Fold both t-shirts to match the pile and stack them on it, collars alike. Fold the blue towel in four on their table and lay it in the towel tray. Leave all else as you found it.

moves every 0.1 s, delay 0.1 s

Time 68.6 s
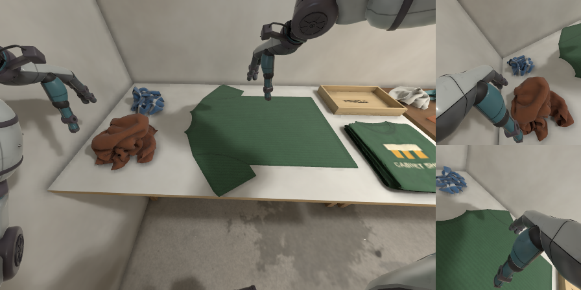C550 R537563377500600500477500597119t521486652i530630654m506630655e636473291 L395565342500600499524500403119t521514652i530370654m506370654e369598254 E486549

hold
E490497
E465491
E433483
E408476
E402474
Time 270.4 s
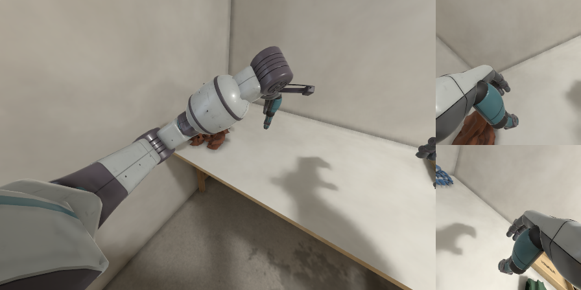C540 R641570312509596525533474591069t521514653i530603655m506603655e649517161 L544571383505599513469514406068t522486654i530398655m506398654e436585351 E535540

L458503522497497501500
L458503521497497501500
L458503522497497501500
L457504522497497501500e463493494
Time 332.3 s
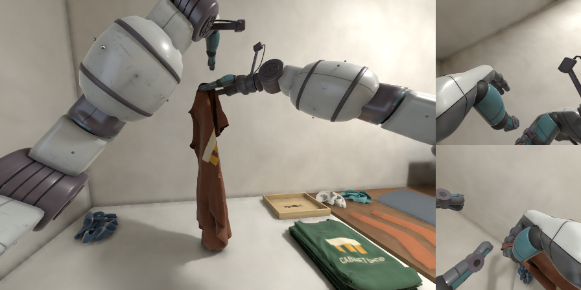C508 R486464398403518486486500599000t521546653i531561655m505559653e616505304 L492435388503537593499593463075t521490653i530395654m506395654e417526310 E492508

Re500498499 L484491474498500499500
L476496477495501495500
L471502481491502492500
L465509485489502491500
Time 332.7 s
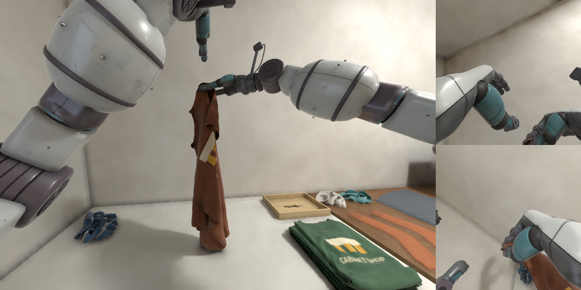C508 R486464397403518486486500599000t521546653i531561655m505559653e616505304 L483433377507542590504590457075t521490653i530395654m506395654e410524308 E492508

L462513487489502491500
L461516488489502490500e477511493
L460517488489502490500e478511493
L461518489489502491500
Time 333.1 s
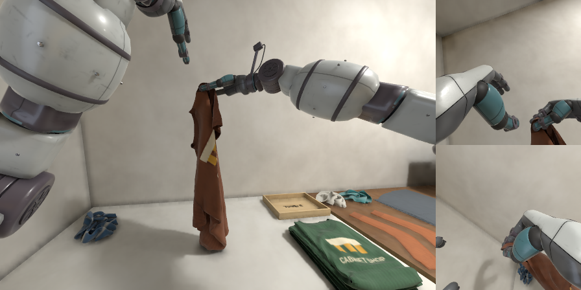C508 R486464398403518486486500599000t521546653i531561655m505559653e616504304 L470438372515552584513583446075t521490653i530395654m506395654e404527306 E492508

L462520491489502491500
L464522495489502490500
L467521497489502490500
L468522499490503489500
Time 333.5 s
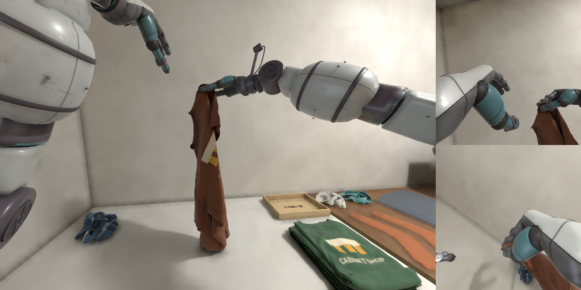C508 R486465398403518486486500599000t521546653i531561655m505559653e616505304 L454449368528562573523570432075t521490653i530395654m506395654e394537303 E492508

L469524500490503489500
L469525501491503488500
L469526502491503488500
L470528504491503489500e485526492
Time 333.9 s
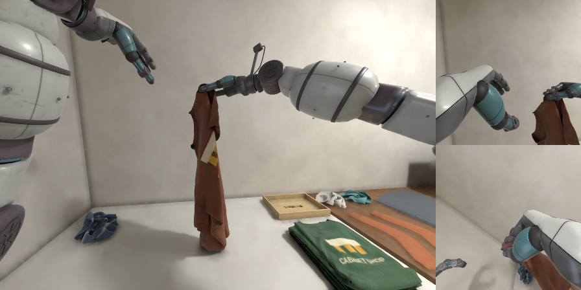C508 R486465398403518486486500599000t521546653i531561655m505559653e616505304 L441460368542565564530556423075t521490653i530395654m506395654e390548301 E492508

L471529505491504489500e488526493
R500500500 L472530505491504488500e491527494
L473532506491503488500
L475533507491503489500
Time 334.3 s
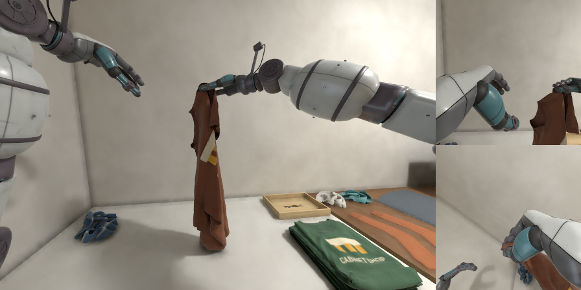C508 R486464398403518486486500599000t521546653i531561655m505559653e616504304 L430471370556564553534541415075t521490653i530395654m506395654e385558298 E492508

L478533508491504489500
L480534509491504488500
L483535509491503488500
L486535509491504489500
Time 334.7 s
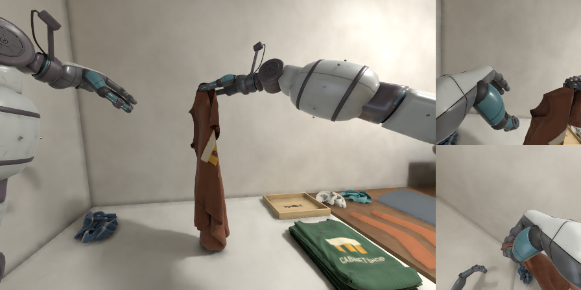C508 R486464398403518486486500599000t521546653i531561655m505559653e616504304 L423485372569559542535524410075t521490653i530395654m506395654e384571296 E492508

L489535509492505489500
L491537510495506488500
L492538510497507488500
L492539511497508488500
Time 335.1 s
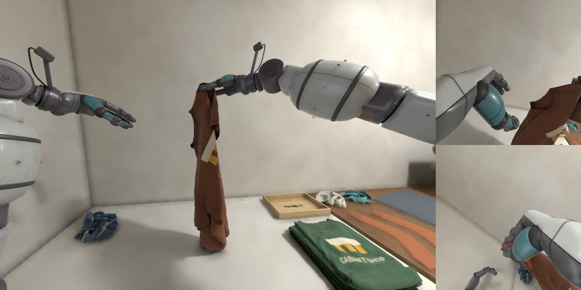C508 R486464398403518486486500599000t521546653i531561655m505559653e616504304 L419500376581549532530511405075t521490653i530395654m506395654e387584293 E492508

L493539511498508488500
L495538511498508488500
L496535510498507490500
L497530508498506491500
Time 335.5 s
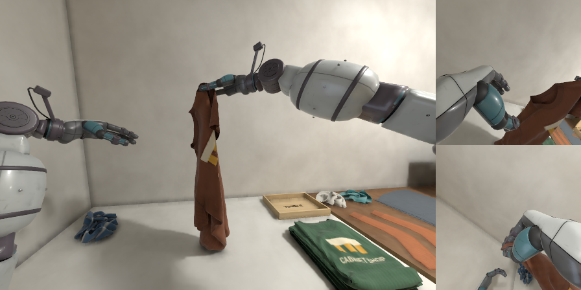C508 R486464398403518486486500599000t521546653i531561655m505559653e616504304 L417515380591536521521504402075t521490653i530395654m506395654e392598290 E492508

L497526507499505492500
L498521506499504494500
L499517505499503496500e509510499
L500510503499502497500
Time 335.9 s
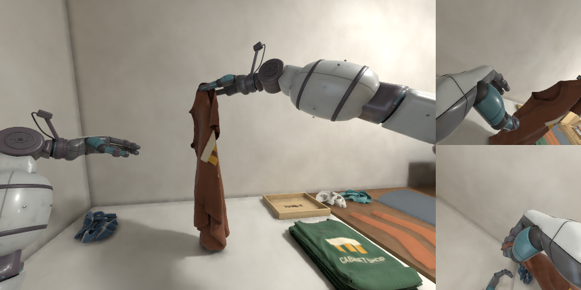C508 R486464398403518486486500599000t521546653i531561655m505559653e616504304 L417523382595528515515501401075t521490653i530395654m506395654e394604289 E492508

L500506502
L500503501
L500501500500500500500
hold
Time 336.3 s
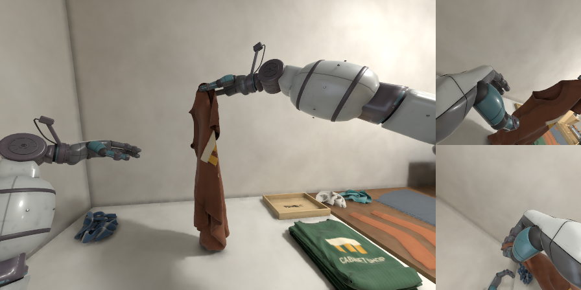C508 R486464398403518486486500599000t521546653i531561655m505559653e616505304 L416526383596526514514500401075t521490653i530395654m506395654e396606289 E492508

hold
hold
hold
L500500500
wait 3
R500499500
R500498499500499500500
R501496498
R501494498500498500500
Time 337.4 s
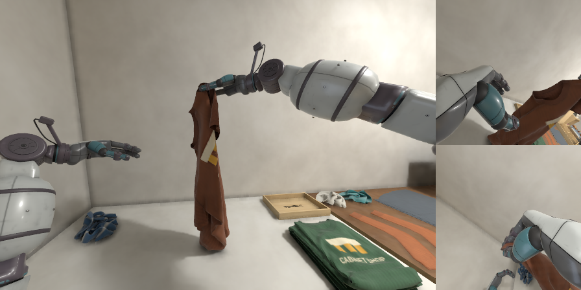C508 R486464397403518486485500599000t521546653i531561655m505559653e616505304 L416526383596526514514500401075t521490653i530395654m506395654e396606289 E492508

R502491497500497500500
R501489496500496500500
R502487496500496500500
R502485495500495500500
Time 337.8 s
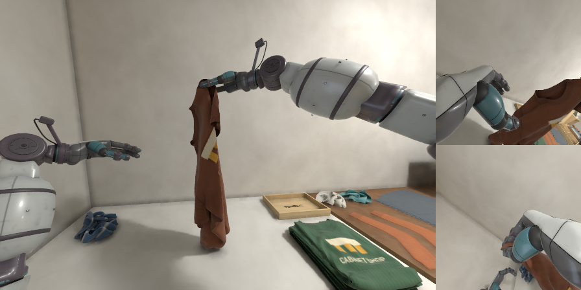C508 R487461396403518482482500598000t521546653i531561655m505559653e614505305 L416526383596526514514500401075t521490653i530395654m506395654e396606289 E492508

R502483494500494500500e493496502
R502482493500494500500e491497504
R503482492500493500500t505536484e490503507
R503485492500492500500e488510511
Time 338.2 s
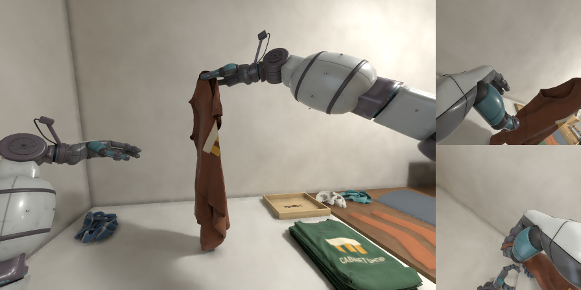C508 R488454393405517475475500597000t521546653i531561655m505559653e611504307 L416526383596526514514500401075t521490653i530395654m506395654e396606289 E492508

R503489493500492500500
R503495494500492500500
R503496493500492500500
R502497492500491500500
